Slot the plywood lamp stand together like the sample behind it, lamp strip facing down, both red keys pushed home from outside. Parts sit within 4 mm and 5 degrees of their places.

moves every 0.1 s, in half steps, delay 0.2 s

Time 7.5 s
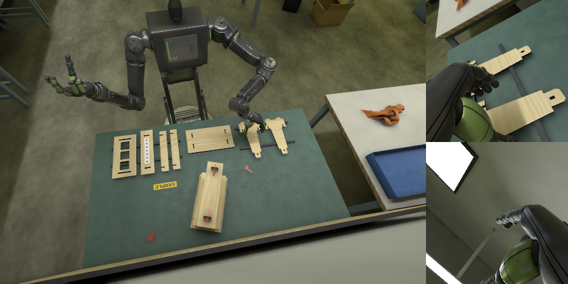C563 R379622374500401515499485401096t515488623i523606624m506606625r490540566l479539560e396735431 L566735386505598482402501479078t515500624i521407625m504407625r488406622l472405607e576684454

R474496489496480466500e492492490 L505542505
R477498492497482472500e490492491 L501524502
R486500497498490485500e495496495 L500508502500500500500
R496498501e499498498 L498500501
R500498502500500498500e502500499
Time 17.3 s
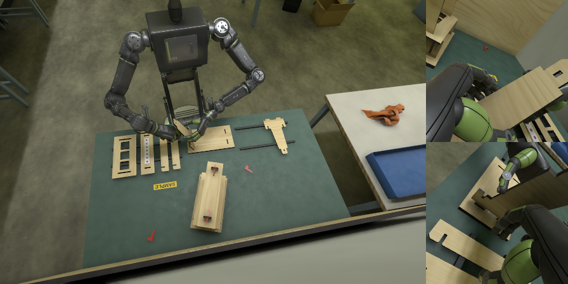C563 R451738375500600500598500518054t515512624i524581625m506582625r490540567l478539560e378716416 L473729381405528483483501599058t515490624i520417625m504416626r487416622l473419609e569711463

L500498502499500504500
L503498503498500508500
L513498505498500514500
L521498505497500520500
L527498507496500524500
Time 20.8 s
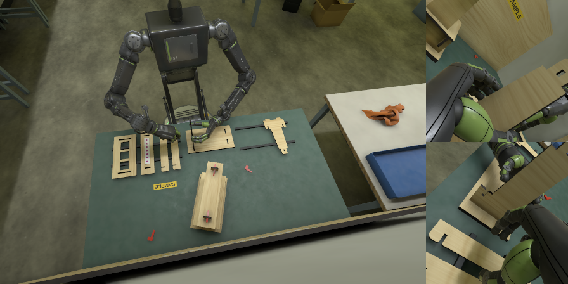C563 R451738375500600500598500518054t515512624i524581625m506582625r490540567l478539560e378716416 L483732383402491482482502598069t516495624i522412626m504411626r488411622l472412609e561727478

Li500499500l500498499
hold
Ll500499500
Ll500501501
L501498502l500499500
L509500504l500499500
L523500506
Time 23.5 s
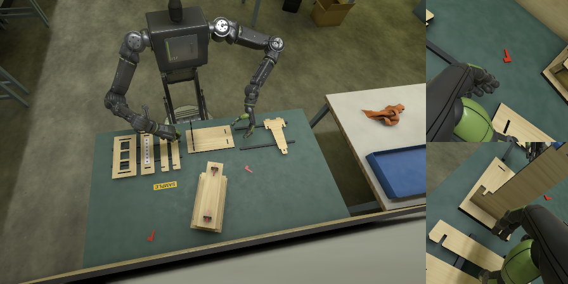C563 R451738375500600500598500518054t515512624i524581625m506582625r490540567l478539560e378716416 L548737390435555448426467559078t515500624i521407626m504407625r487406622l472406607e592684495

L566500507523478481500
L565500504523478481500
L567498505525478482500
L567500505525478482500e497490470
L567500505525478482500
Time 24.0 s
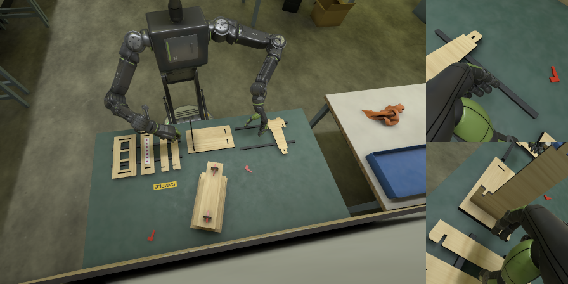C563 R451738375500600500598500518054t515512624i524581625m506582625r490540567l478539560e378716416 L567738392455576453411470535078t515500624i521407626m504407625r487406622l472406607e593680494

L565500504525478482500
L567502505525478482500
L567500503523478481500
L567502505523478481500
L567502505526478480500
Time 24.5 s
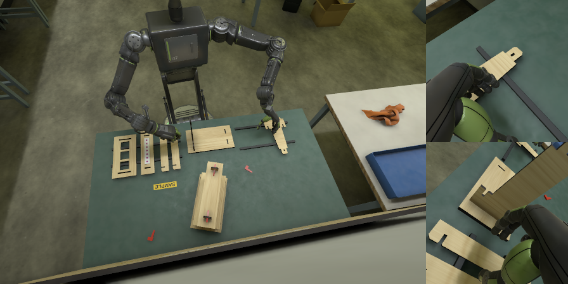C563 R451738375500600500598500518054t515512624i524581625m506582625r490540567l478539560e378715416 L589740394479592468402481508078t515500624i521407626m504407625r487406622l472406607e591679484

L563506504525478482500
L557512502520480485500e484500450
L547518504516484486500
L532524504511490488500
L518528503508494494500
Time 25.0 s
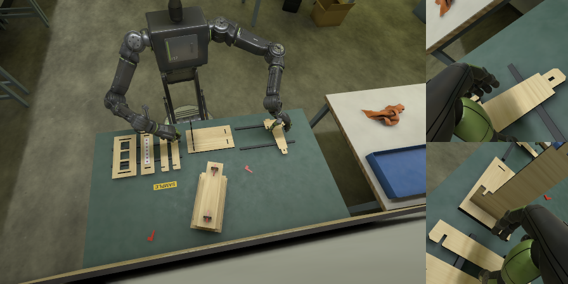C563 R451738375500600500598500518054t515512624i524581625m506582625r490540567l478539560e378716416 L607743395498599486401496486078t515500624i521407626m504407625r487406622l472406607e588680472

L506524501
L500516502
hold
hold
hold
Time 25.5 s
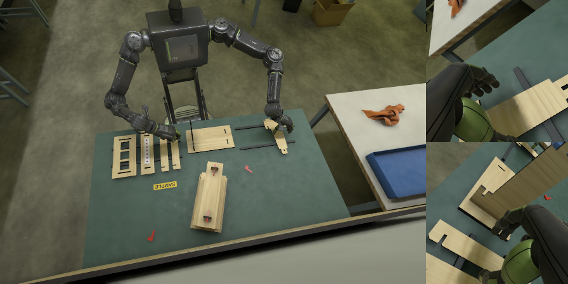C563 R451738375500600500598500518054t515512624i524581625m506582625r490540567l478539560e378716416 L610749396502600492402501482078t515500624i521407626m504407625r487406622l472406607e586682470

hold
L498500501t500499500r500501500l500499500
L496506501500500502500i500501500
L494514499
L494518499500498502500
L494522500
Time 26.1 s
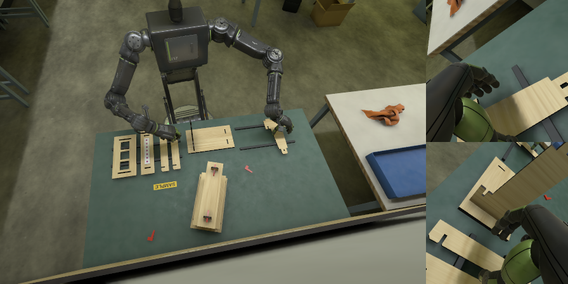C563 R451738375500600500598500518054t515512624i524581625m506582625r490540567l478539560e378716416 L610751396502600491402500482077t515499624i521407626m504407625r487407622l472405607e586683469

L494522500498498501500t500494500i500505500m500506500r500505500l500503501
L496518501t500488500i500512500m500512500r500511500l500509502
L496514501t500488500i500511500m500512500r500511500l500510502
L498506501t500498500i500501500m500501500r500506500l500506501
L498502501t500494500i499500500m500499500r500500499l500503500
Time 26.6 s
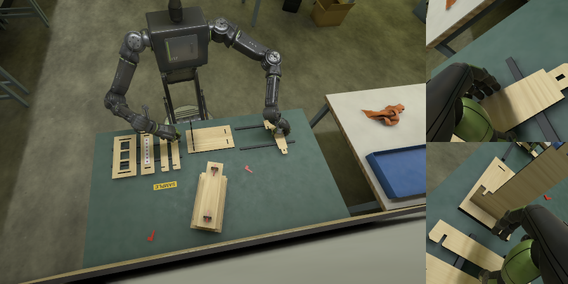C563 R451738375500600500598500518054t515512624i524581625m506582625r490540567l478539560e378716416 L609756395501600490402499481061t515492625i521416626m504415625r487414622l472412609e585685468

Lt500488500i499503500m500501500r500501500
hold
Lt500489499i500506499m500505499l500502500
Li500507500
Ll500502500
hold
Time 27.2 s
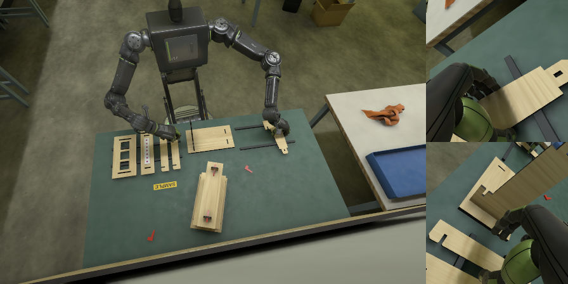C563 R451738375500600500598500518054t515512624i524581625m506582625r490540567l478539560e378716416 L609757395501600490402499481058t516489625i521416625m504415625r487415622l472418609e584686468

hold
L498492501
L498484501
L498470500500502500500
L492460498500504502500
L479454493496506507500
L466456487493512513500e509476506
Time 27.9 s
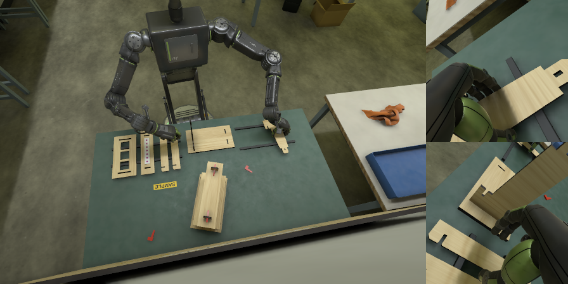C563 R451738375500600500598500518054t515512624i524581625m506582625r490540567l478539560e378716416 L609755395501600490402499482058t516490624i521417626m504416625r487415622l472419609e585685469

L452458479489518518500
L439464474488522522500
L431466472487524526500
L429466469485526525500
L429466469485526525500
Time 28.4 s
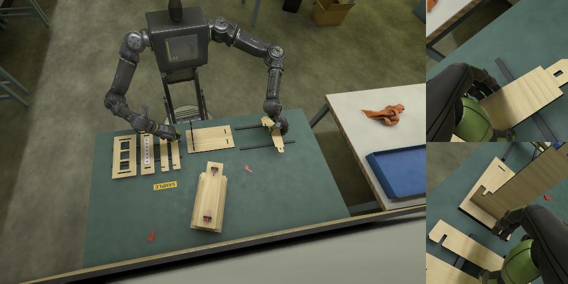C563 R451738375500600500598500518054t515512624i524581625m506582625r490540567l478539560e378716416 L596743389484597483401483497058t516490624i521417626m504416625r487415622l472419609e587680472

L429468469485526525500t499489499
L430468467485526527500
L430468467485526527500
L428468467485526525500e495496486
L428468467485526525500
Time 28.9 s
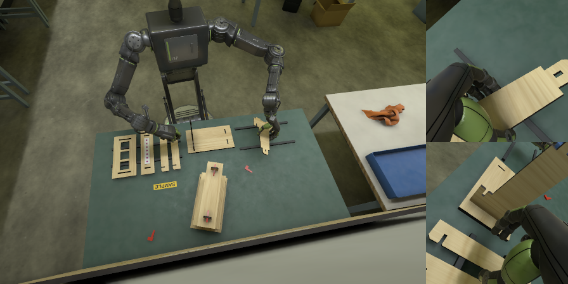C563 R451738375500600500598500518054t515512624i524581625m506582625r490540567l478539560e378716416 L579736381459588477409464521058t515490624i521417626m504416625r487415622l472419609e588680473

L428466467485526525500
L429470469485524525500
L432472474483524525500
L437474482479524524500
L441482497477522519500
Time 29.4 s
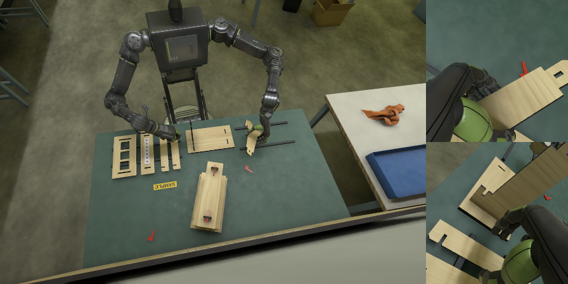C563 R451738375500600500598500518054t515512624i524581625m506582625r490540567l478539560e378716416 L559727372435573479428449547058t515490624i521417626m504416625r487415622l472419609e586681469

L448488511473520516500
L454492525471518515500
L460496535468518512500
L459498537466516512500
L459498537468516512500
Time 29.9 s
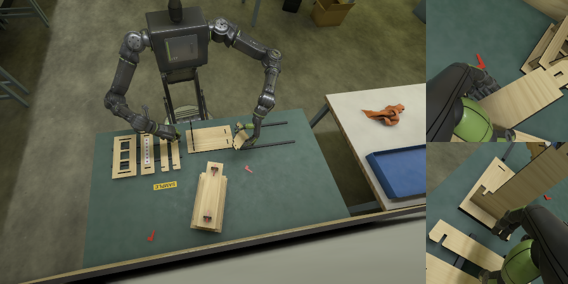C563 R451738375500600500598500518054t515512624i524581625m506582625r490540567l478539560e378716416 L543723371419556479448452571058t515490624i521417626m504416625r487415622l472419609e586686473

L458498537468516512500
L458500537468518512500
L458500537466518512500
L458500535466516512500
L459502533468514512500
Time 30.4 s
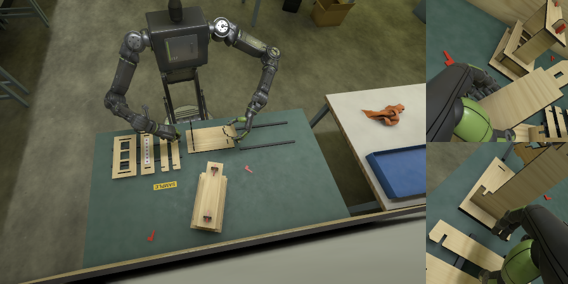C563 R451738375500600500598500518054t515512624i524581625m506582625r490540567l478539560e378716416 L531722381410538478467474591058t515490624i521417626m504416625r487415622l472419609e588695487

L463504532472514511500
L471508525477512509500e474554520
L479512517482508506500
L487514509
L494512507498502501500
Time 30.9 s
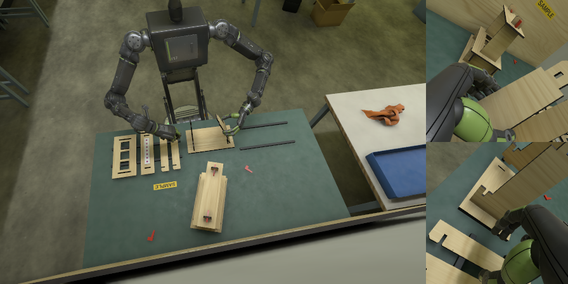C563 R451738376500600500598500518054t515512624i524581625m506582625r490540567l478539560e378716416 L522723388405525481479495598058t515490624i521417626m504416625r487415622l472419609e583707493

hold
hold
L498498501t501489499i501505499m500503500r500502499
hold
hold
hold
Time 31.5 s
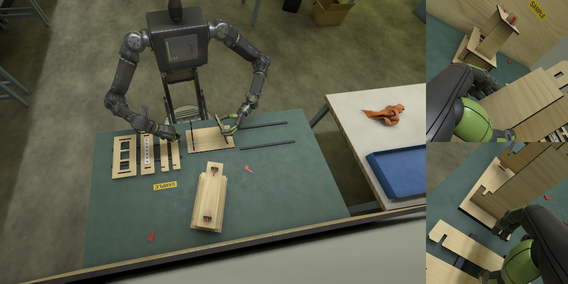C563 R451738375500600500598500518054t515512624i524581625m506582625r490540567l478539560e378716416 L520725390404522482481499598059t515490624i521417625m504416625r487415621l472419609e580711495

L500500502499502498500
L501504502
L503508503497504497500
L501510502497506495500
L501508502
L501504502499502498500
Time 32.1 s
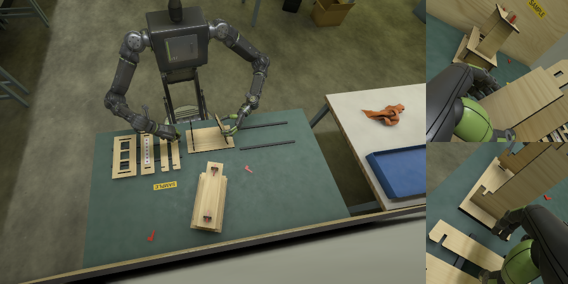C563 R451738375500600500598500518054t515512624i524581625m506582625r490540567l478539560e378716416 L521727390404524484484500599059t515490624i521417625m504416625r487415621l472419609e579713494

hold
hold
hold
L500500502
L500502502
L497502503
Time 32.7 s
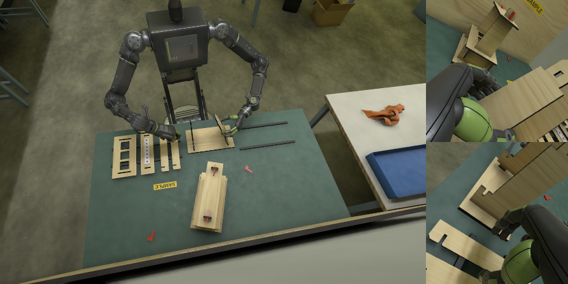C563 R451738375500600500598500518054t515512624i524581625m506582625r490540567l478539560e378716416 L521728390404525485485501599059t515490624i521417625m504416625r487415621l472419609e579713494

L495502503
hold
L496500501
hold
L500498502501500504500
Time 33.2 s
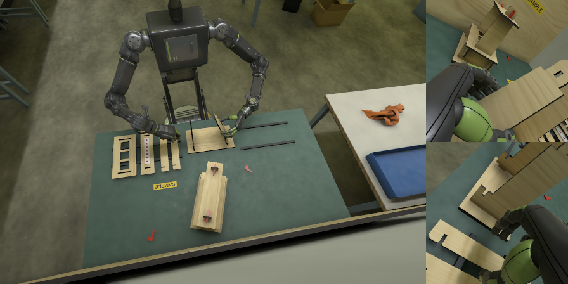C563 R451738375500600500598500518054t515512624i524581625m506582625r490540567l478539560e378716416 L521729390404526485485501599059t515490624i521417625m504416625r487415621l472419609e579714494

L509498504499500512500
L519498505497500520500
L525498506496500524500
L527500507495500526500
L527500507495500526500
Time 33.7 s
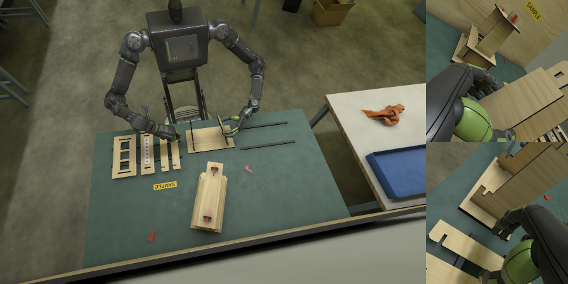C563 R451738375500600500598500518054t515512624i524581625m506582625r490540567l478539560e378716416 L523729390402515485485501599059t515490624i522417625m504416625r487415621l472419609e576717495

L525502506495500526500
L521500507496500522500e471528499
L515500506498500516500e476522498
Le484512498
hold
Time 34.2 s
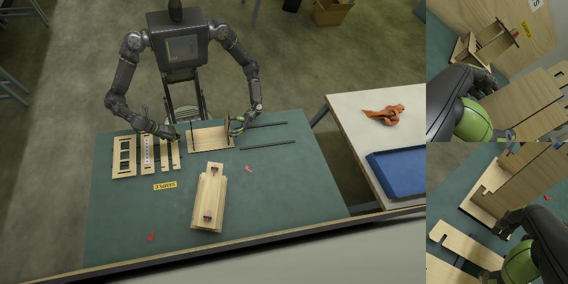C563 R451738375500600500598500518054t515512624i524581625m506582625r490540567l478539560e378716416 L531728392401492485485502599059t515489624i522417625m504416625r487415621l472419609e567727497

hold
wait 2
L500498502
L500498502500500502500t501489499i499506500r500503500
L501498502
L501500502501502504500
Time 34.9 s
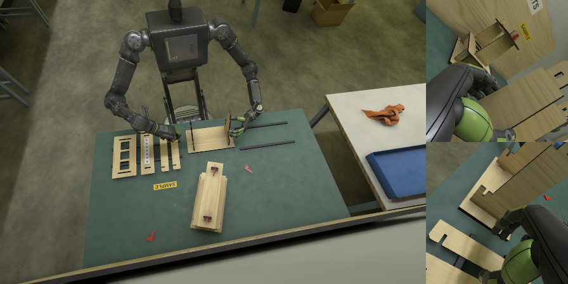C563 R451738375500600500598500518054t515512624i524581625m506582625r490540567l478539560e378715416 L531728392402491485485502599059t515489624i522417625m504416625r487415621l472419609e566727497

L501502502
L501504502
L500508502500500500500
L500510502
L500510502
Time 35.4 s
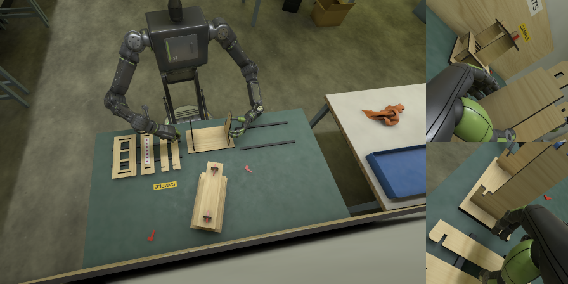C563 R451738375500600500598500518054t515512624i524581625m506582625r490540567l478539560e378715416 L532729392402489485485501599058t516489624i521417625m504415625r487415621l472419609e565728496

L500506502
hold
hold
R504500491 L500502502t500495500i500503500m500502500r500501500
R510504478 Lt499500500i499500500m500501500r500501500
R516514463 Lt500502500i500498500m500498500r500498500l500498500
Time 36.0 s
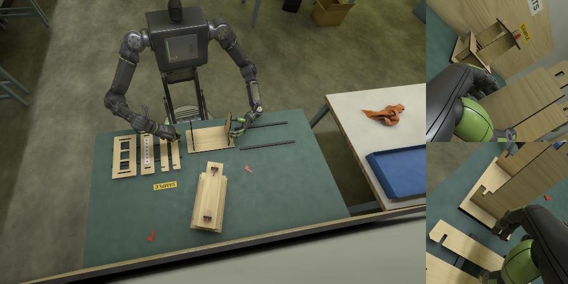C563 R451738375500600500598500518054t515512624i524581625m506582625r490540567l478539560e378715416 L532730392402489485485502599059t517489624i521417625m504415625r487415621l472419609e564728496

R518522453 Lt500504500i500496500m500496500r500496500l500496500
R515530456 L501500502t499509500i500491500m500491500r500491500l500490499
R512534468 L507498504i500493500m500494500r500494500l501492499
R506530485 L519498505t499505500
R501520496 L529500507t499501500l501499500e495506497
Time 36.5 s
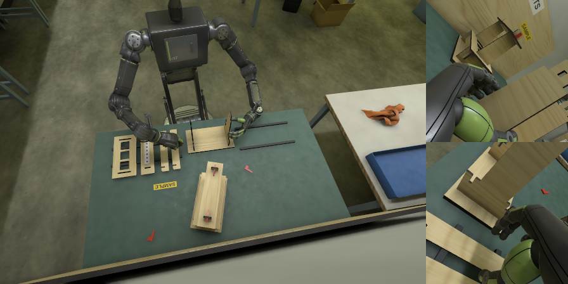C563 R455743366500600501598500518054t515512624i524581625m506582625r490540567l478539560e385715412 L532731392402489485485501599069t517495624i521411625m504411626r487410621l472414609e564728496

R500510502498500500500 L537500508l500499500
L537502508l499498499
L531500506l499497499
L519502505
L510498502l500499500
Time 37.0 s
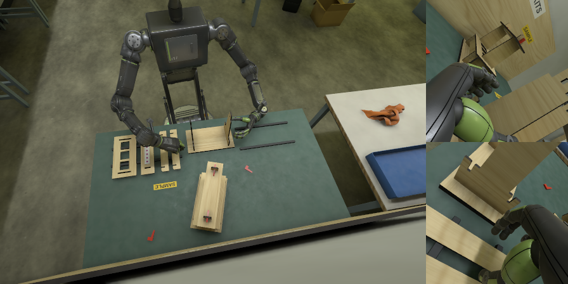C563 R456748363500600500598500518054t515512624i524581625m506582625r490540567l478539560e387716412 L540732393402489485485501599077t515499624i521407625m504407626r487407621l473408608e565728496

hold
hold
L498498501
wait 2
L498498501
hold
L498498501
hold
L498498501
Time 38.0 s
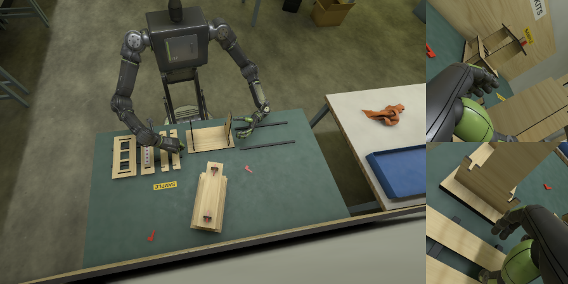C563 R456748363500600500598500518054t515512624i524581625m506582625r490540567l478539560e387716412 L542732394402489485485501599077t515499624i521407625m504407626r487407621l472406607e565728495

hold
R500500502t500503500i500499500m500499500r500500499
R500506502t500507500i500497500m500497500r500500498l501501498
R500512502t500502500i500499500m500499500r500500499l501500500
R500518502t500505500i500497500m500496500r500500499l501500499
R500524502t500501500i500499500m500499500r500500501l500500501
R500526502t500506499i500497499m500497499r500500499l500500499
R498522501t500504500i500495500m500495500r500500501l500500501
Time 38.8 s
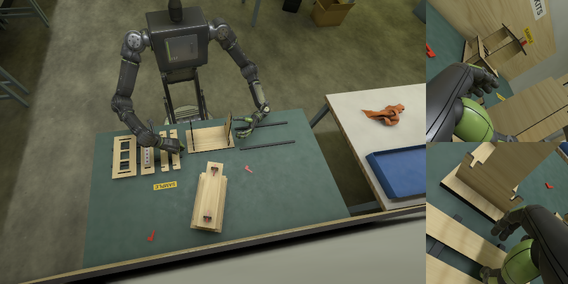C563 R456751364500600500598500518048t515516624i524579625m506579625r490540565l479539559e387717413 L542732394402489485485501599077t515499624i521407625m504407626r487407621l472406607e565728495

R498514501
R498508501t500502500i500496500m500496500
R498504501t500501500i499500500m501500500
Rt500506499i500499500m500499499r500500499l500500499
Rt500510498i500497500m500497499r500500497l501500497
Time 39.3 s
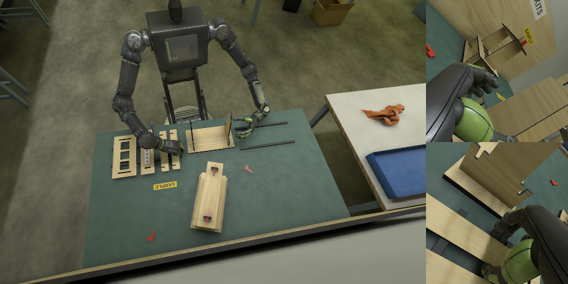C563 R456756364500600500598500518038t515521624i524574625m506574625r490540566l479539560e387718414 L542732394402489485485501599077t515499624i521407625m504407626r487407621l472406607e565728495

Rt501511498i500495499m500495499
Ri499494499m500494499r500500497l501501497
R498498501t501510498i499494499r500500497l501500497
Rr500500497
Rr500500497l500500498
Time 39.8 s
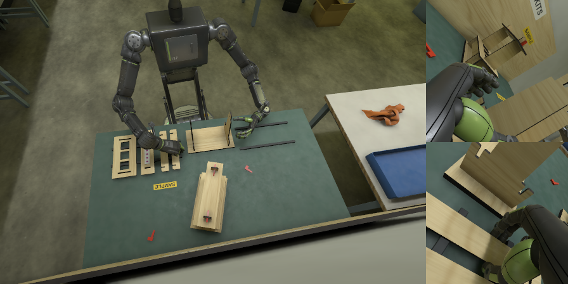C563 R456757364500600500598500518036t515523624i523574625m507573625r490540563l479540556e387719414 L542732394402489485485501599077t515499624i521407625m504407626r487407621l472406607e565728495

hold
Rr500501497l500500498 L500496502t500494500i500506500m500506500r500507500l500505502
R500492502 L500488502503500497500t500488500i500512500m500512500r500513500l500511502
R500486502r500501498l500501498 L498474500506500493500t500488500i500512500m500512500r500513500l500512501
R500472502 L499452498510502486500t500489500i500512500m500512500r500512500l500511500
R500458500498500500500r499501499 L497432497515502481500t500490500i500512500m500512500r500512500l500510499
